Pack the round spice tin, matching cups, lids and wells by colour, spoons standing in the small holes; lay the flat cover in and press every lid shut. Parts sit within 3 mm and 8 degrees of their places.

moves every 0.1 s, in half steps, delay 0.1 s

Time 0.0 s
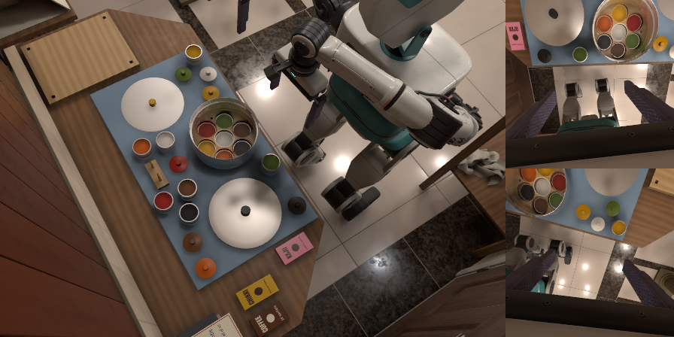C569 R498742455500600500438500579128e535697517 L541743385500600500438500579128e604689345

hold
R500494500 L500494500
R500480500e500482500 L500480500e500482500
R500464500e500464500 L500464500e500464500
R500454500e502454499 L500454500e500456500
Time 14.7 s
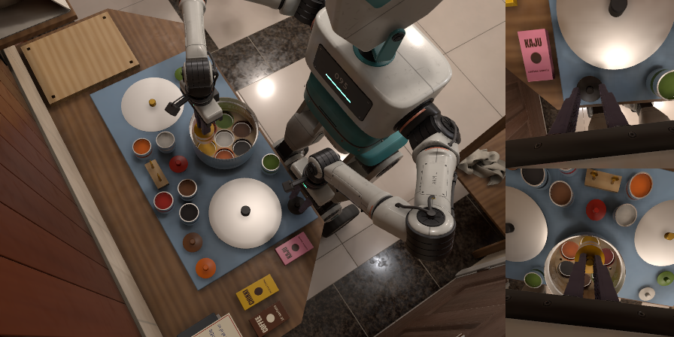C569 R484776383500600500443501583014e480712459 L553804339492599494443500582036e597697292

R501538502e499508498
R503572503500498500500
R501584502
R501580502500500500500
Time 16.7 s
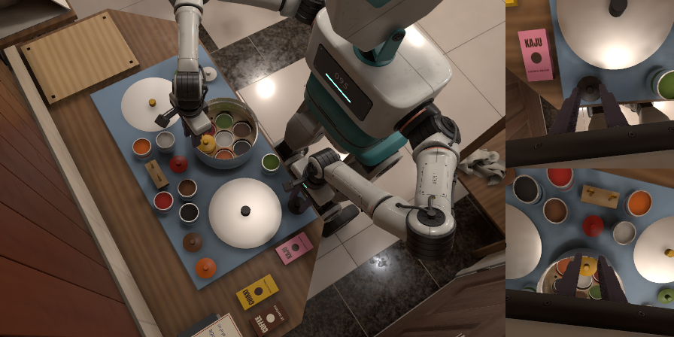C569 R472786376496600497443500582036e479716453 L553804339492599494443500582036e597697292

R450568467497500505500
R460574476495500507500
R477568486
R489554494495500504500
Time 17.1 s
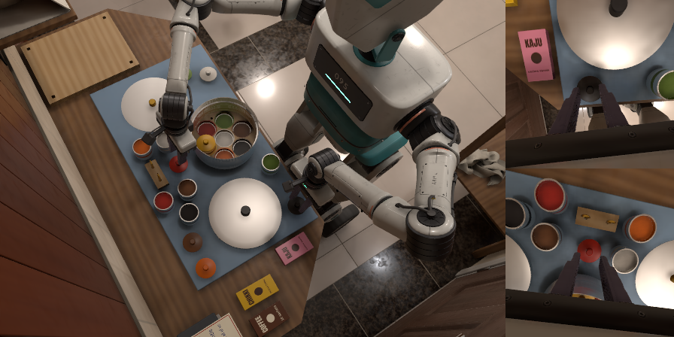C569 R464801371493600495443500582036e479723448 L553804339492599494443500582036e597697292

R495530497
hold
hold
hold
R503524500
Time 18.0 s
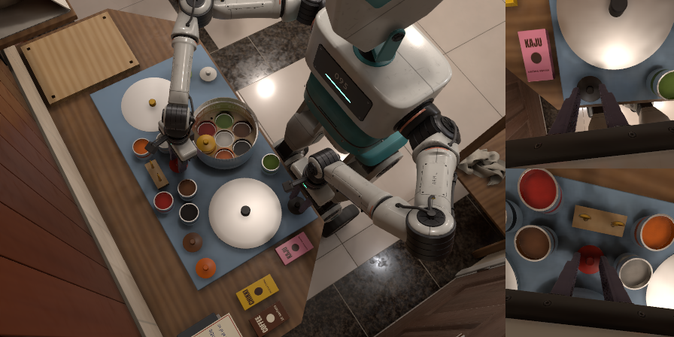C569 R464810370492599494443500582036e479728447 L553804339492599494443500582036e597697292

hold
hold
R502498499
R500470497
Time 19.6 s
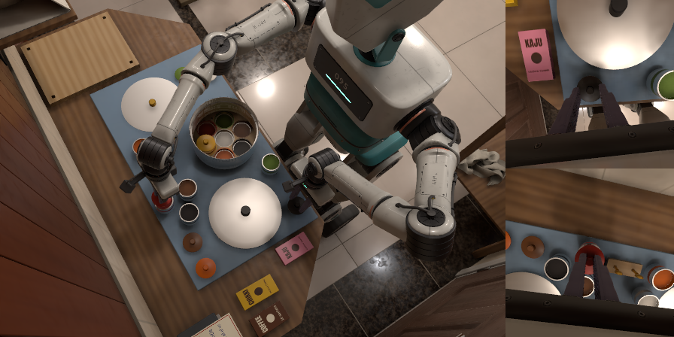C569 R455793338492600494443500582014e494725409 L553804338492599494443500582036e597697292

hold
hold
R501520502
R503538503 L500502500
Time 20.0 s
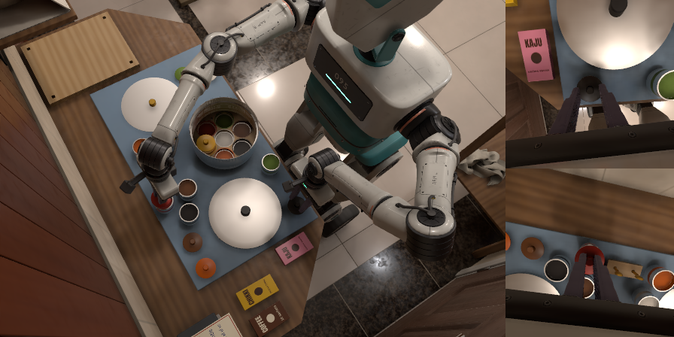C569 R455793338491599494443500582014e494726409 L553804339492599494443500582036e597697292

R503540503 L500508500
R501530502 L500516500
R500526500 L500518500e495522491
R499524498 L502518499e498530489
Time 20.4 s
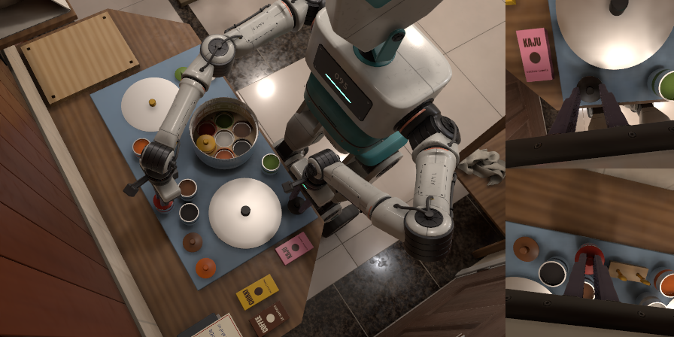C569 R456801338492599494443500582014e493729410 L553807339492599494443500582036e596700291

R499530498 L500520500e498528489
R499538498 L499520498e498526491
R499538498 L499512498500500500500
hold
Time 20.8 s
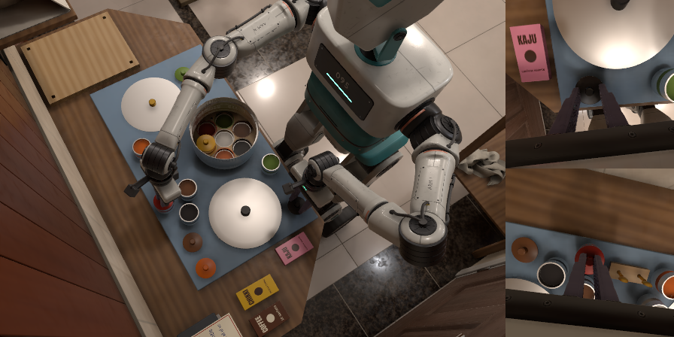C569 R456801338491599494443500582014e494729409 L554810339492599494443500582036e595705289

hold
L496502498500500500464
hold
hold
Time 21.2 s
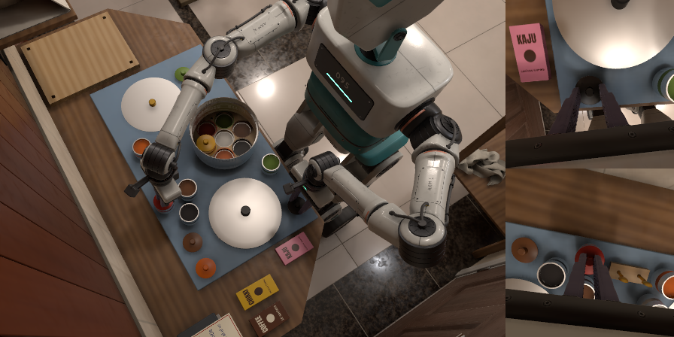C569 R456801338491599494443500582014e494729409 L554810339491599493443500582036e595705289

hold
hold
hold
R500532500 L495498497
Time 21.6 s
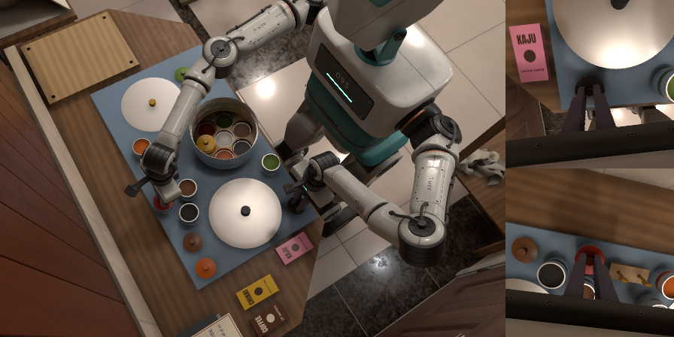C569 R455801338491599494443500582014e494729409 L554810339491599493443500582014e595705289

R500500500 L479472494502502499500
R501462502502498499500 L459444493502504499500
R506420513500496500500 L437436492500504500500
R515400529500492500500 L417446490498506501500
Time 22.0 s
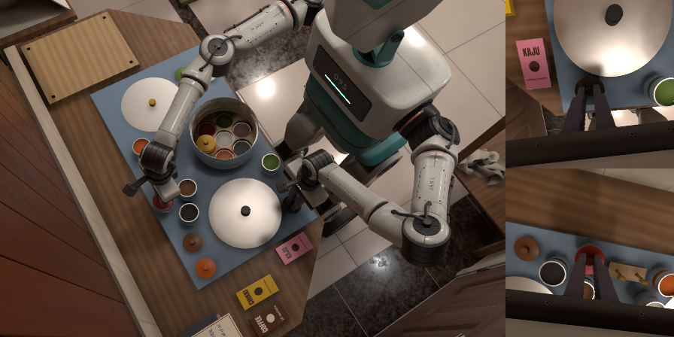C569 R456793339491599494442500581014e492725412 L545801337491599494445500583014e596701291

R523418554499488498500e460440578 L403460490500506500500
R532440573500486497500e457450596 L399472488500506500500
R538454589502486499500 L399480488498506501500
R544460595502486499500 L396484488498506501500
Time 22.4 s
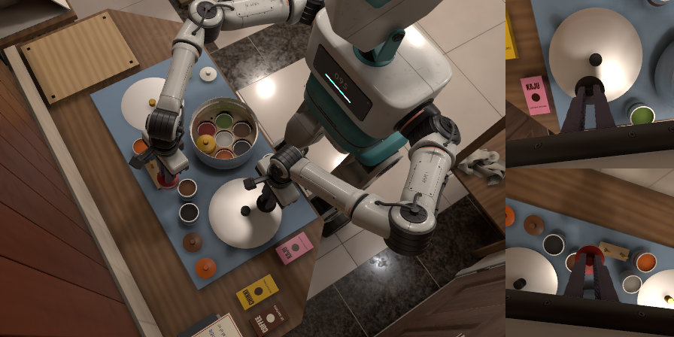C569 R462779353491599493434500575014e483714432 L524794335492600495449500586014e586701296

R546468598502486499500 L393488487500506503500e441514536
R546476601502486496500 L392490486500506503500
R546484601502484496500 L392494486500506503500
R546490601502484499500 L392498486498506501500
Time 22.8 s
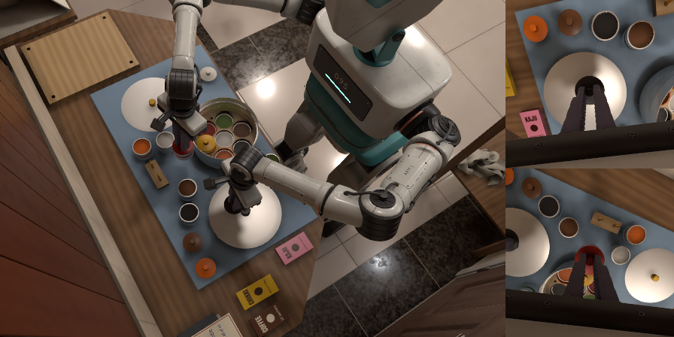C569 R472773375493599492426500568014e480711455 L501791333492600496453500588014e572705305

R546500601502486499500 L392502486498506501500
R543508598502486499500 L395504486498506504500
R537514582502488499500 L412508487498506504500
R529516563502490499500e513508560 L430508487
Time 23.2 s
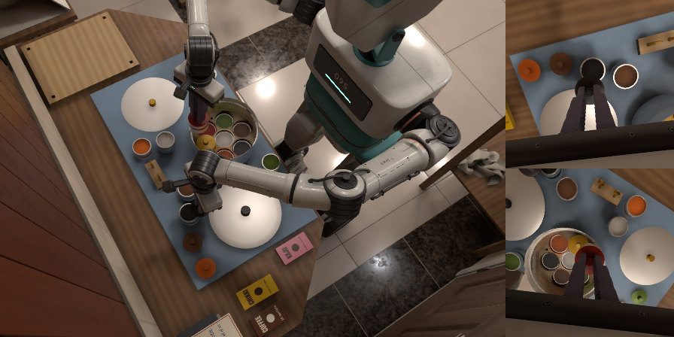C569 R482774395493599491420500560014e482714475 L479792331491600496457500591014e558715319

R517512538503494497500 L458504492
L483502496
R503502500
hold
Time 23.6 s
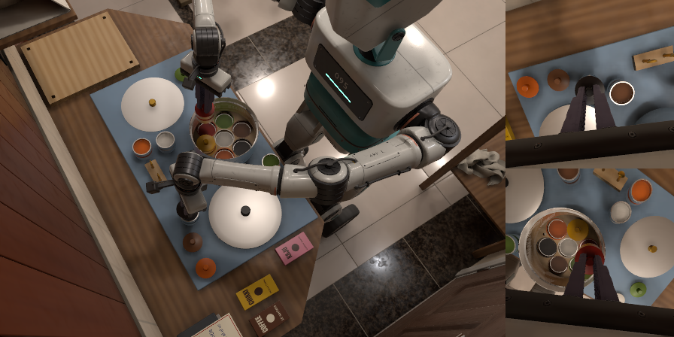C569 R484776399494599492418500558014e483714480 L474792330490599496458500591014e555718325

hold
R498538501 L503520500
R500576503 L506538500500502500500
R498590501 L506542500
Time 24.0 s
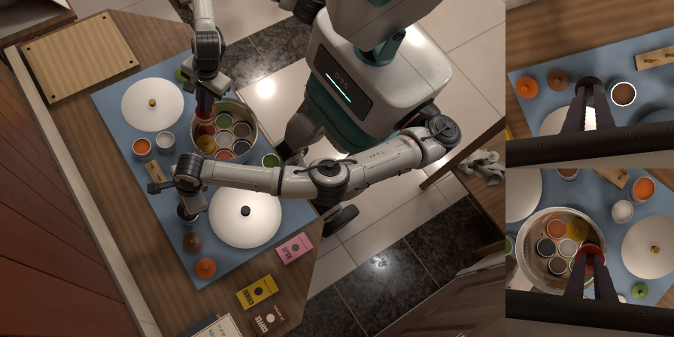C569 R484784400494600492418500558014e483718480 L474797330490599496458500591014e555720324

R500580500 L501530502
R501564502 L501526502
R500546500 L500524500
R499530498 L499528498
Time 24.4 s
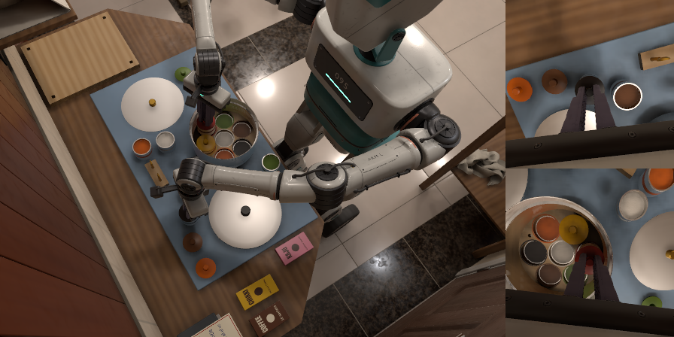C569 R484798400494599492418500558014e482724480 L475801330490599496458500591014e555722323

R499518498500500500514e500500503 L499534498
R499510498 L499536498
hold
hold
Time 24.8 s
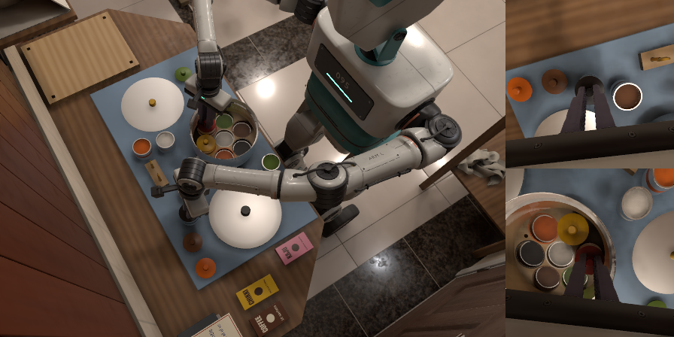C569 R484800400494599491418500558028e482724479 L475801330490599495458500591014e555723324

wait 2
R496498498 L499530498
R496470498 L499500498
R496438498 L500462500
R497414503 L506420510500504500500
